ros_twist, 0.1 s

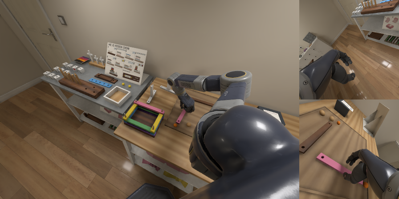R 361 -524 53, 0 0 -100, -93 -37 0, 32, tips 15 24 124, 23 70 126, 6 70 125, -10 40 66, -21 40 59. L 386 410 251, 0 0 -100, -99 -17 0, 32, tips 15 -23 124, 23 -70 125, 7 -70 125, -10 -40 66, -22 -39 59. Base. Head -34 46. Camera 99 -46 651, 57 -39 -72, -56 -83 0

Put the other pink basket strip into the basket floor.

right_twist: {linear: {x: 0.000, y: 0.001, z: -0.048}, angular: {x: 0.00, y: 0.00, z: 0.00}}
right_gripper: {position: 0.032}
right_thumb: {thumb_x: 0.000, thumb_y: 0.000, thumb_z: 0.000}
right_index: {index_x: 0.000, index_y: 0.000, index_z: 0.000}
right_middle: {middle_x: 0.000, middle_y: 0.000, middle_z: 0.000}
right_ring: {ring_x: 0.000, ring_y: 0.000, ring_z: 0.000}
right_little: {little_x: 0.000, little_y: 0.000, little_z: 0.000}
left_twist: {linear: {x: 0.000, y: 0.000, z: 0.000}, angular: {x: 0.00, y: 0.00, z: 0.00}}
left_gripper: {position: 0.032}
left_thumb: {thumb_x: 0.000, thumb_y: 0.000, thumb_z: 0.000}
left_index: {index_x: 0.000, index_y: 0.000, index_z: 0.000}
left_middle: {middle_x: 0.000, middle_y: 0.000, middle_z: 0.000}
left_ring: {ring_x: 0.000, ring_y: 0.000, ring_z: 0.000}
left_little: {little_x: 0.000, little_y: 0.000, little_z: 0.000}
cmd_vel: {linear: {x: 0.000, y: 0.000}, angular: {z: 0.00}}
head: {pan: 0.00, tilt: 0.00}
